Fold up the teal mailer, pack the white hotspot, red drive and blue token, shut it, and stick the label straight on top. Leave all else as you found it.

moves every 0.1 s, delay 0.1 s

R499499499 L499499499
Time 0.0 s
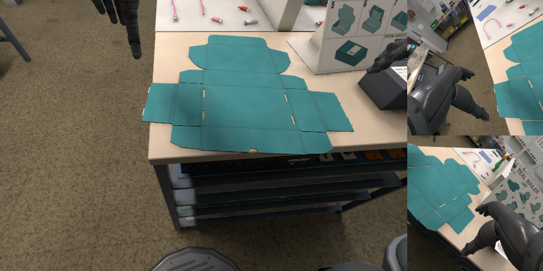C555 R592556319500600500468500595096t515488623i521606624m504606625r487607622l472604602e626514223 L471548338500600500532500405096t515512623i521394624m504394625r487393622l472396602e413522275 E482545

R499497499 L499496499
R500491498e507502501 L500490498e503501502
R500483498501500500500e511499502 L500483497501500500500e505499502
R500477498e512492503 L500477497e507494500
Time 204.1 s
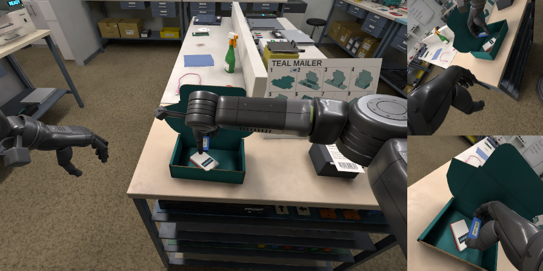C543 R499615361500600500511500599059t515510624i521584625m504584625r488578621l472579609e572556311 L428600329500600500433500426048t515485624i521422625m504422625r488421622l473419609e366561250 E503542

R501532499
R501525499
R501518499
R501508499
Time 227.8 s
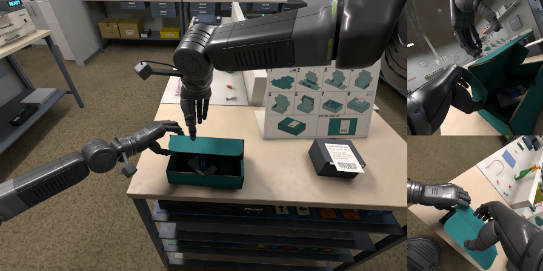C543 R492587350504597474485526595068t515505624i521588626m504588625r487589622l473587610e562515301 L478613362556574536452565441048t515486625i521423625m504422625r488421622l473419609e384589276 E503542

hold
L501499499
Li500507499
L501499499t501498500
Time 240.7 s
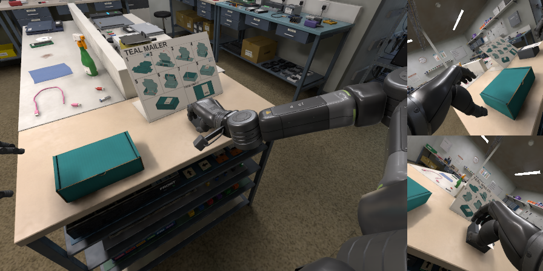C543 R499600375469582549455442568027t515526624i521568625m504568626r487568622l472570609e600550321 L389596319523579557497559419083t515502625i521404626m504405625r488404622l473405607e370571195 E473542

R543499532510502507500e527516475
R543498532510502508500e522512478
R540498529510502507500
R526499518
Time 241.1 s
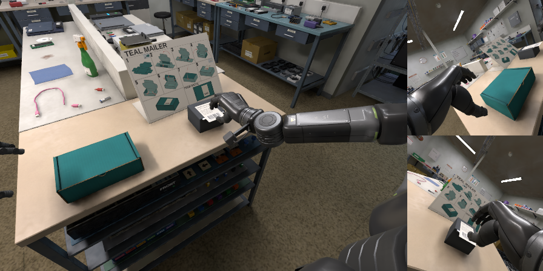C543 R516600389463571560463429560027t515526624i521568625m504568626r487568622l472570609e610555313 L388596319523579557497559419083t515502625i521404626m504405625r488404622l473405607e370571195 E473542

R510499507503500502500
hold
hold
hold
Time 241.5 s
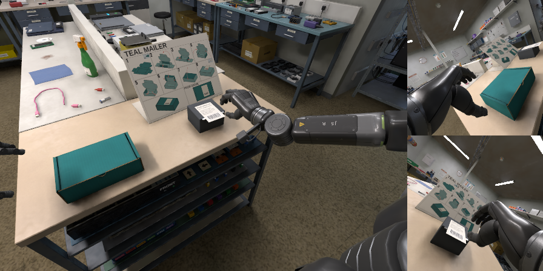C543 R520600392461567563465426557027t515526624i521568625m504568626r487568622l472570609e611556312 L388596319523579557497559419083t515502625i521404626m504405625r488404622l473405607e370571195 E473542

hold
hold
R498499500
hold
hold
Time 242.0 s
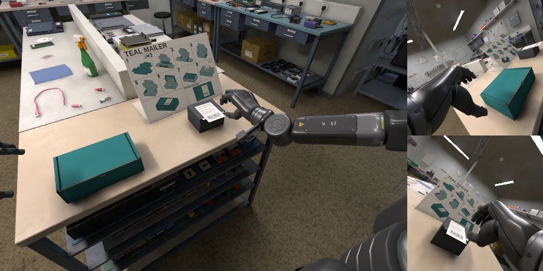C543 R520600392461567563465426557027t515526624i521568625m504568626r487568622l472570609e610556312 L388596319523579557497559419083t515502625i521404626m504405625r488404622l473405607e370571195 E473542

hold
R499514500506501503500
R497529500512501507500
R494538499515500509500
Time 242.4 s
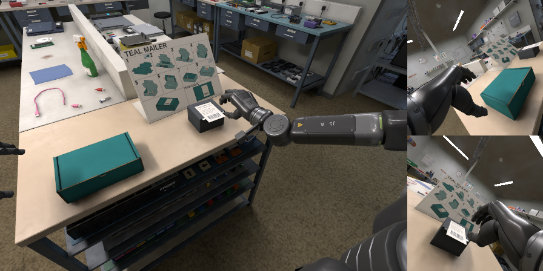C543 R519605393459560569469420552027t515526624i521568625m504568626r487568622l472570609e607559315 L388596319523579557497559419083t515502625i521404626m504405625r488404622l473405607e370571195 E473542

R493535501515500509500e473522523
R491528505512500507500e471520522
R490519511508500505500e473516519
R489510516
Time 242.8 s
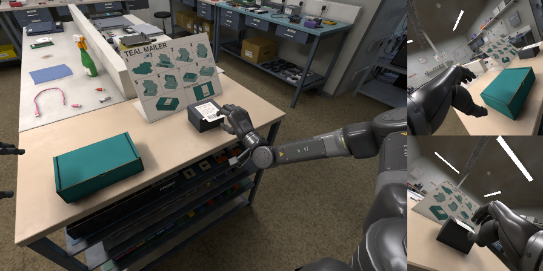C543 R516616394454544577477410538027t515526624i521568625m504568626r487568622l472570609e596567323 L389596319523579557497559419083t515502625i521404626m504405625r488404622l473405607e370571195 E473542

R490505516
R494500510
hold
hold
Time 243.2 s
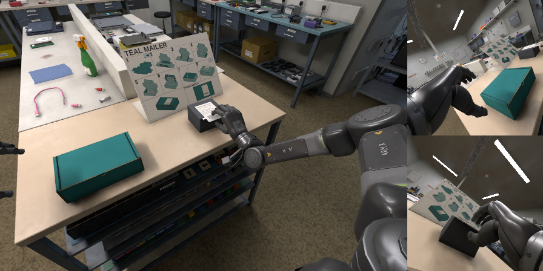C544 R513617399453542578479409537027t515526624i521568625m504568626r487568622l472570609e592568326 L389596319523579557497559419083t515502625i521404626m504405625r488404622l473405607e370571195 E473542

hold
hold
R500499500t500503500i500498500m500497500r500496500l500497500
Rt500505500i500496500m500494500r500494500l500495500
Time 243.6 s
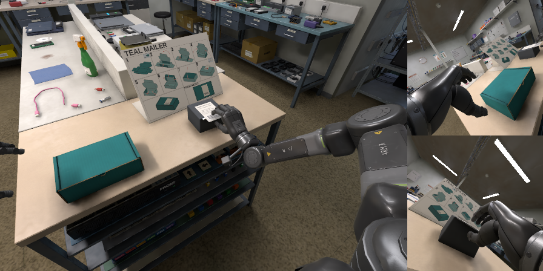C544 R513617400453543578478410537024t515527624i521567625m504567626r487566622l472569609e592568326 L389596319523579557497559419083t515502625i521404626m504405625r488404622l473405607e370571195 E473542

Ri500496500r500494500l500495500
Rt500504500i500496500m500494500r500494499l500495500
Rt500503500i500496500m500494500r500494499l500495500
Rt500503500i500496500m500494499r500494500l500495500
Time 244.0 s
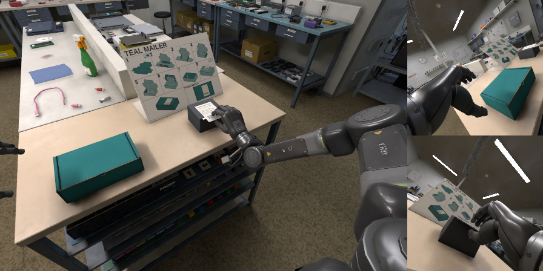C544 R513617400453543578478410537014t515532624i521562625m504560626r487559621l472563609e592568326 L389596319523579557497559419083t515502625i521404626m504405625r488404622l473405607e370571195 E473542

Rt500504500i500495500m500494499r500495500l500495500
Rt500504500i500495500m500495500r501495500l500494500
Rt500504500i500495500m500496500r501495500l500494500
Rt500504500i500495500m500495500r500496500l500494500
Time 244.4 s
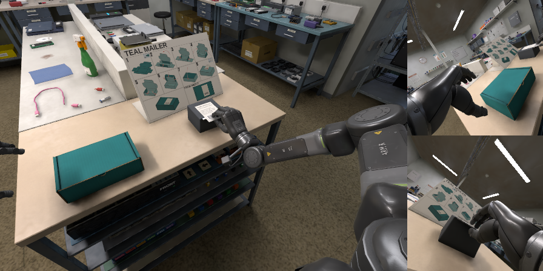C543 R513617400453543578478409537004t515536624i521557625m504554626r488553622l472556609e592568326 L389596319523579557497559419083t515502625i521404626m504405625r488404622l473405607e370571195 E473542

Rt500504500i500495500m500501500
Rt500504500i500495500r500499500
Rt500503499i500499499m500498499r500499499l501497500
Rt501507497i499497498m500496499r501498499
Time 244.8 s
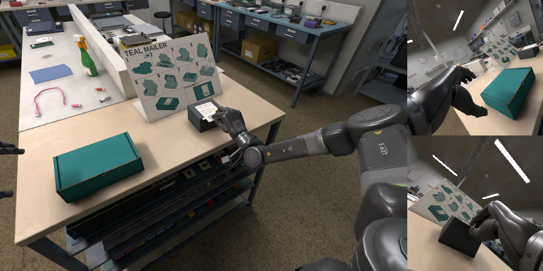C543 R513617400453542578478409537001t515538625i522553626m504554626r487552622l472552609e592568326 L389596319523579557497559419083t515502625i521404626m504405625r488404622l473405607e370571195 E473542

Rt501511496i499495497m500495498r501497499
Rt501510496
Rr500498499l500499500
R500500499500500500500m501495498
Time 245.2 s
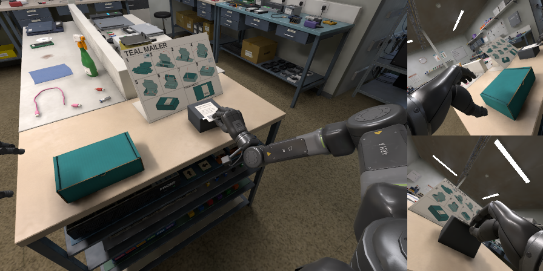C543 R513617400453542578478409536000t515539624i521553625m504553625r488551622l473550609e592568326 L389596319523579557497559419083t515502625i521404626m504405625r488404622l473405607e370571195 E473542

Rr500498499
hold
R501495499 L498499499499500501500
R501487499 L493498499497501502500
R501474499 L490498499496502503500
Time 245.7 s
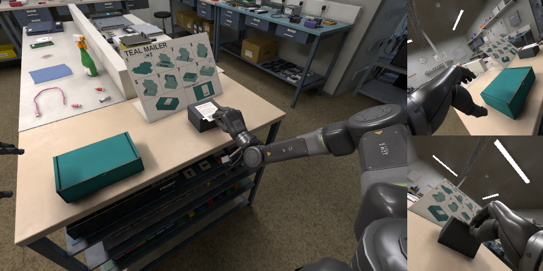C544 R513615400453542578478409536000t516540623i521553625m505552625r488551622l473550609e593568325 L387596319522580555496557418083t515502625i521404626m504405625r488404622l473405607e370571195 E473542

R501459499 L489497498495502503500
R498449498e516479491 L489498497495502503500
R495446496 L488497498495502503500
R484457490 L489498499495502503500
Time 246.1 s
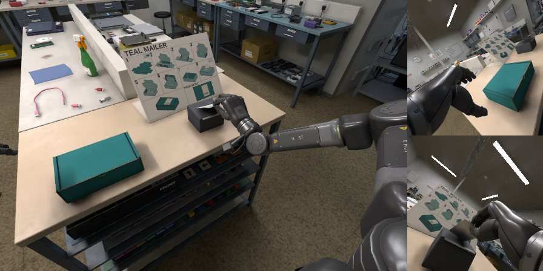C543 R512598399454542578478409537000t516541623i521553625m505552625r488550621l473550609e600560322 L383596318520585549491551415083t515502625i521404626m504405625r488404622l473405607e370570197 E473542

R469474483 L489498499495502504500
R456489476e479499516 L489498498496502504500
R452498474e472502520 L488498499496502503500
R452500473501499500500e466504521 L488498499495502503500
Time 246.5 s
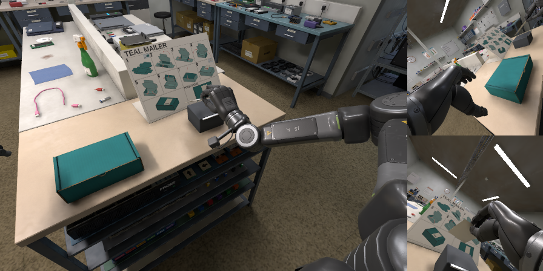C543 R497591391453542578478409537000t516541623i521553625m505552625r488550621l473550609e593559326 L378595317518589543486545412083t515502625i521404626m504405625r488404622l473405607e369570199 E473542

R453502473 L489498499495502503500
R452501473 L489497498495502503500
R453501473e459507518 L490498498495502503500
R453500473t500507498i500495498e456507516 L490497499495502504500
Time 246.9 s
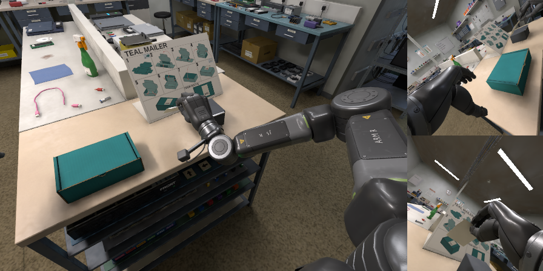C543 R478592380453542577478409536000t516541623i521553625m505552625r488549621l473550609e578563334 L373595317515592536482538409083t515502625i521404626m504405625r488404622l473405607e369569202 E473542

R453501472500499500500e454509513 L490498499495502504500
R453501472e453510510 L489497498495502503500
R453501472e451509508 L490498498495502503500
R454501473e450511504 L490497498496502504500
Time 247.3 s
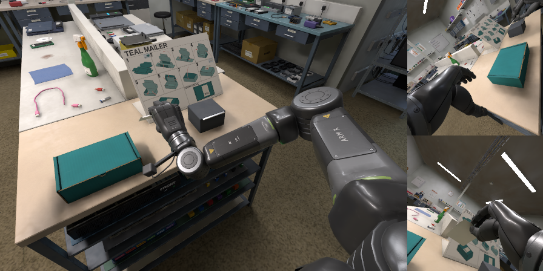C543 R458593369452542577478409536000t516541623i521553625m505552625r488549621l473550609e559566338 L369595316512595529477531408083t515502625i521404626m504405625r488404622l473405607e369568206 E473542

R454501473e450512501 L490498498495502504500
R454500473e450510498 L490497498495502503500
R454501473500499500500e450510494 L491497499495502503500
R454500473e451509491 L490496499496502504500
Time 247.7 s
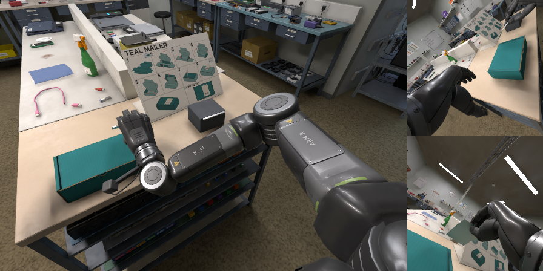C543 R439594358452542577477409536000t516541623i521553625m505552625r488549621l473550609e539571337 L364595315508597522473523406083t515502625i521404626m504405625r488404622l473405607e369567209 E473542

R454500473e451509488 L490497499495502504500
R465501478e462508489 L493499499496502503500
R482499488
L501498499
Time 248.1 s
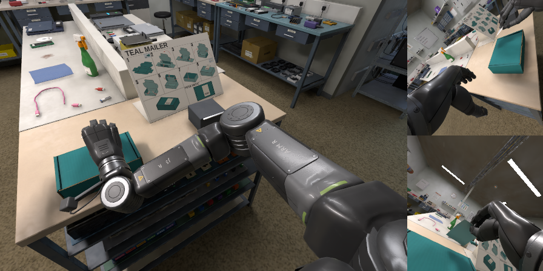C543 R425594349452542577477409536000t516541623i521553625m505552625r488549621l473550609e524574333 L361594315505598517470517406083t515502625i521404626m504405625r488404622l473405607e370566213 E473542

hold
hold
hold
hold
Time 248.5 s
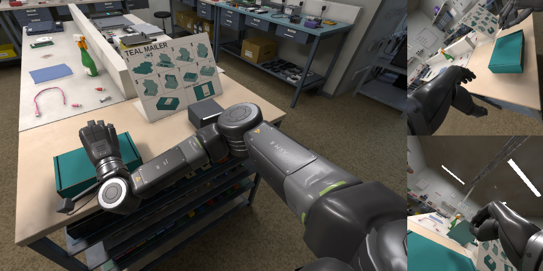C543 R425594349452542577477409536000t516541623i521553625m505552625r488549621l473550609e524574333 L361594315505598517470517406083t515502625i521404626m504405625r488404622l473405607e369566212 E473542

R501499500 L500499499
R502499500 L500499499
hold
hold
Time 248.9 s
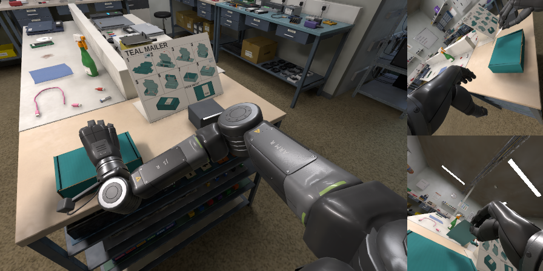C543 R425594349452542577477409536000t516541623i521553625m505552625r488549621l473550609e524574333 L360594315505598517470517406083t515502625i521404626m504405625r488404622l473405607e370566212 E473542

hold
R501508499
R502516499
R503521497
R504520495e498510496
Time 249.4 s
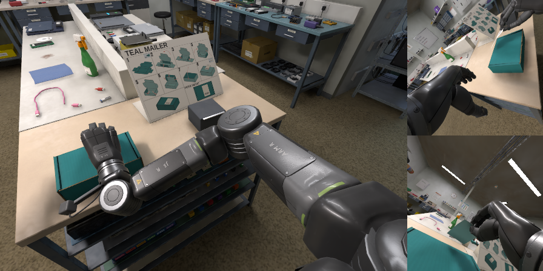C543 R425598349452542577477409536000t516541623i521553625m505552625r488549621l473550609e524577332 L360594315505598517470517406083t515502625i521404626m504405625r488404622l473405607e370566212 E473542

R506519492
R507518490t500506498m500496497
R507518490
R506519491
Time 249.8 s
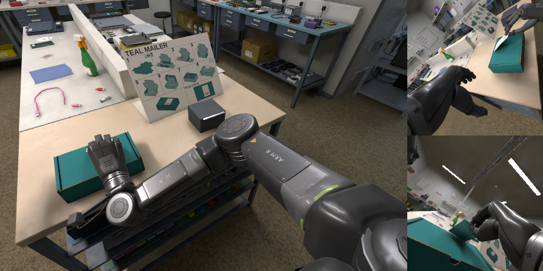C543 R427607346452542577477409536000t516541623i521553625m505552625r488549621l473550609e524582331 L360594315505598517470517406083t515502625i521404626m504405625r488404622l473405607e370566212 E473542

R506519493e498510495
R505519495e497509495
R503512497
hold
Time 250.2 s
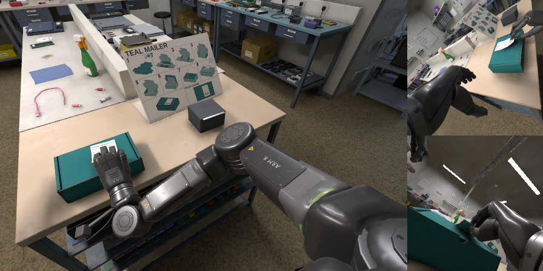C543 R428615344452542577477409535000t516541623i521553625m504552624r488549621l473550609e523586329 L360594315505598517470517406083t515502625i521404626m504405625r488404622l473405607e369566213 E473542

hold
hold
hold
hold
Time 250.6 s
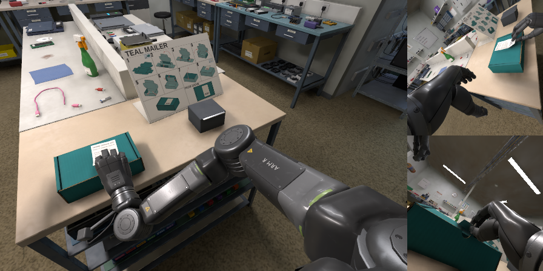C543 R428615344452542577477409536000t516541623i521553625m504552624r488550621l473550609e523586329 L360595315505598517470517406083t515502625i521404626m504405625r488404622l473405607e370566213 E473542

R502498500
hold
hold
hold
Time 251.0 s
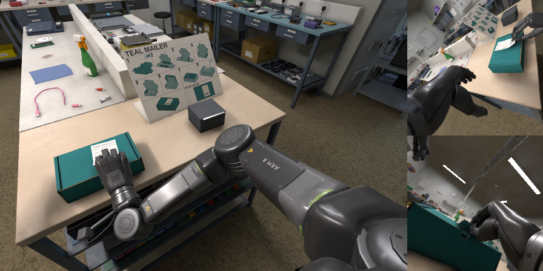C543 R429615344452542577477409536000t516541623i521553625m504552624r488550621l473550609e523586329 L360594315505598517470517406083t515502625i521404626m504405625r488404622l473405607e370566213 E473542

R501497501497500499500t500503499i500497499m500498499
R500495502495500497500t500499500i500499500m500499500
R499494503494500497500i500501500m500501500r500501500l500501500
R499495503494500497500t500498500i500502500m500502500r500502500l500502500
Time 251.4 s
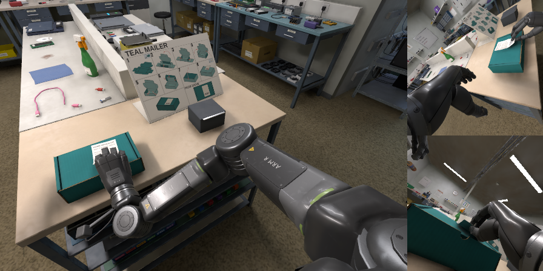C543 R428614344453547575475412540000t516540623i522553625m504552625r488550621l473550609e524584330 L360594315505598517470517406083t515502625i521404626m504405625r488404622l473405607e370566213 E473542

R499494503495500497500t500498500i500503500m500503500r500503500l500503500
R499493503495500496500t500497500i500504500m500503500r500504500l500504500
R499493503494500496500t500489500i500510500m500511500r500513500l499512500
R499494503494500497500t500482500i500514500m500511500r500517501l499517500
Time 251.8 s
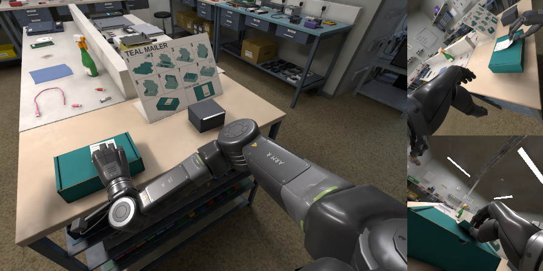C543 R427613346455555571471416546003t516537623i522557625m504555625r488553621l473553609e525582331 L360594315505598517470517406083t515502625i521404626m504405625r488404622l473405607e370566213 E473542

Rt499481500m500512500l500516500
R501498500499500499500t499484500m500508501r500508500
Rr500503500l501505500
hold
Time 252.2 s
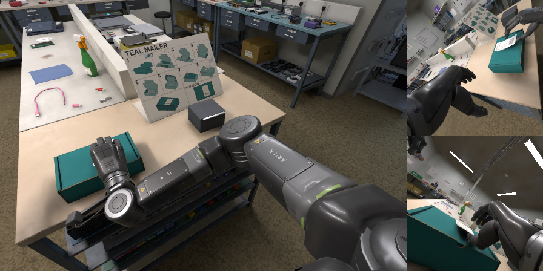C543 R427612346457559568469419550037t515517624i522569625m504569625r488569621l472570609e525581332 L360595315505598517470517406083t515502625i521404626m504405625r488404622l473405607e370566212 E473542

Rt500498500
Rt500500501
Rt500502501
R502499498t500503501
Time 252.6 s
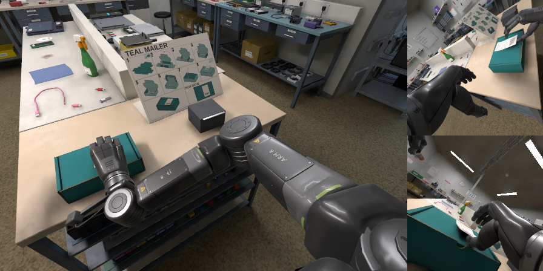C543 R427612346457559569469419550039t515516624i522570625m504570625r488570622l473572610e525581332 L360594315505598517470517406083t515502625i521404626m504405625r488404622l473405607e370566212 E473542

Rt500504501
R501499499t500504500
Rt500504500
Rt500503500
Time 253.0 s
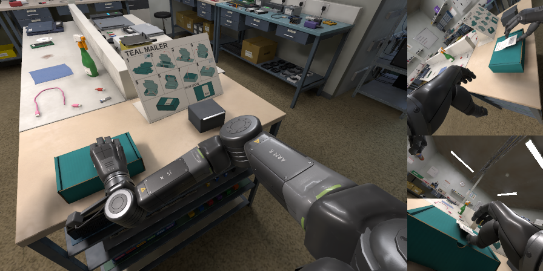C543 R427612346457559569468419550035t515520625i522570625m504570625r488570622l473572610e525581332 L360594315505598517470517406083t515502625i521404626m504405625r488404622l473405607e369566212 E473542

Rt500503500
R501499500499499500500t500501500i499499500m500498500r500498500l500498500
R501499501494499497500t501504499m500499500r500495500l500495500e500492503
R500499502488500493500t501510498i499496499m500497499
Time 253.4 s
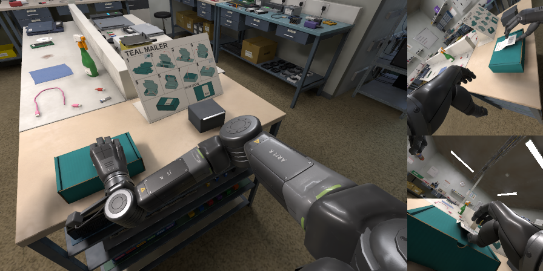C543 R427612346457560567468420551031t514523625i521569625m504569625r488569622l473571610e526580332 L360594315505598517470517406083t515502625i521404626m504405625r488404622l473405607e369566213 E473542

R499499502484501490500t502517496i500493499m500496499
R499499502483500489500t502517495i500493498m500496498
R500499502483500489500t500494502i500502501m500501501r500503500l500503500e500486504
R500500503483500490500t499486504
